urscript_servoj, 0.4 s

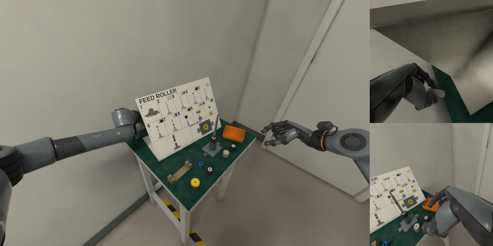R joints 6 52 8 102 -96 58 -152, 563 -247 186, 11 74 -66, 99 -14 0, 24, tips 17 18 123, 26 75 125, 6 44 75, -13 41 66. L joints 52 67 -71 88 30 -21 22, 732 295 64, 48 27 -84, -71 68 -19, 3, tips 16 -32 123, 24 -58 125, 6 -45 64, -13 -42 57. Torso joints 586. Base. Head 7 39. Camera 135 11 572, 77 10 -63, 13 -99 0
servoj([0.1002, 0.9041, 0.1405, 1.7826, -1.6841, 1.0203, -2.6463]) # right
rq_move(190) # right
set_thumb([0.017, 0.018, 0.123]) # right
set_index([0.026, 0.075, 0.125]) # right
set_middle([0.006, 0.044, 0.075]) # right
set_ring([-0.013, 0.041, 0.066]) # right
servoj([0.9037, 1.1620, -1.2388, 1.5380, 0.5165, -0.3644, 0.3888]) # left
rq_move(246) # left
set_thumb([0.016, -0.032, 0.123]) # left
set_index([0.024, -0.058, 0.125]) # left
set_middle([0.006, -0.045, 0.064]) # left
set_ring([-0.013, -0.042, 0.057]) # left
set_torso([0.586])
set_base([0.000, 0.000, 0.0000])
set_head([0.1290, 0.6807])

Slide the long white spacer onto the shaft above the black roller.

servoj([0.1009, 0.9041, 0.1397, 1.7813, -1.6848, 1.0199, -2.6467]) # right
set_middle([0.006, 0.044, 0.074]) # right
set_ring([-0.013, 0.041, 0.067]) # right
servoj([0.7288, 1.1723, -1.0594, 1.6802, 0.2583, -0.6960, 0.6879]) # left
rq_move(255) # left
set_thumb([0.018, -0.042, 0.121]) # left
set_index([0.023, -0.048, 0.122]) # left
set_base([0.000, 0.000, -0.0003])
